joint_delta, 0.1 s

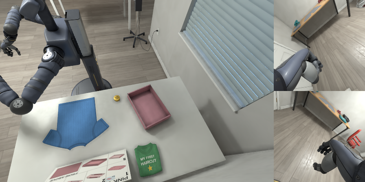R joints 98 30 -82 128 66 -100 96, 437 -52 932, 0 1 -100, 100 -3 0, 42, tips 15 18 124, 21 75 125, 4 76 125, -12 75 121, -28 77 109. L joints 76 65 -58 124 65 -88 54, 499 264 931, 0 0 -100, -100 -1 0, 0, tips 21 -44 80, 18 -46 124, 6 -43 75, -10 -40 66, -22 -38 60. Torso joints 550. Base. Camera -282 952 1677, -18 -50 -85, -97 26 5

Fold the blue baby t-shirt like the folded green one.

R500499500500500499500499t500500500i500500500m500500500r500500500l500500500 L499502500501501501500500t500500500i500499501m500500500r500500500l500500500 B500500528
